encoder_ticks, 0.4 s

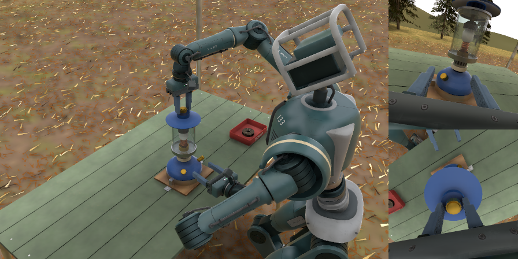R joints 125 14 -115 78 -53 84 86, 491 -53 325, -1 1 -100, 52 85 0, 36. L joints 58 34 -121 127 -55 -85 -74, 376 32 131, 91 -41 0, -41 -91 0, 70. Torso joints 325. Base. Camera 16 1013 1015, 31 -77 -56, -93 -37 0
3473,2211,739,2934,1446,3009,3023,36,2706,2437,671,3498,1420,1077,1210,70,325,0,0,2048

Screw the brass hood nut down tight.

3412,2234,836,2936,1364,3064,2473,36,2706,2436,670,3498,1421,1077,1209,70,325,0,0,2048
